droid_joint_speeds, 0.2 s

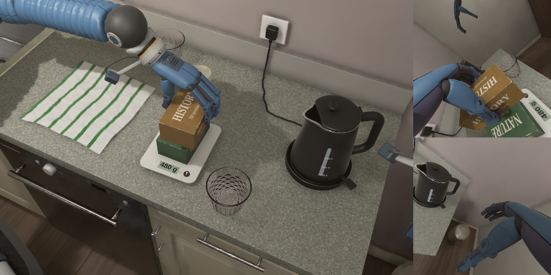R joints -3 119 21 99 106 -57 21, 702 -572 298, 0 0 -100, 100 0 0, 116, tips 15 -27 139, 23 111 142, 6 111 142, -11 111 137. L joints 101 35 -78 114 88 -53 12, 650 -76 165, 7 -20 -98, -34 92 -21, 80, tips 15 6 142, 23 -89 142, 6 -89 142, -11 -90 138. Torso joints 229. Camera 239 -537 853, 44 44 -78, 70 -71 0

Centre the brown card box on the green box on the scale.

[0.00, 0.00, 0.00, -0.01, 0.00, 0.00, -0.01, 0.00, 0.000, 0.000, 0.000, 0.000, 0.000, 0.000, 0.000, 0.000, 0.000, 0.000, 0.000, 0.000, -0.16, 0.24, -0.07, 0.02, 0.11, 0.14, -0.40, 0.44, 0.000, 0.000, 0.000, 0.000, 0.000, 0.000, 0.000, 0.000, 0.000, 0.000, 0.000, 0.000, -0.003]
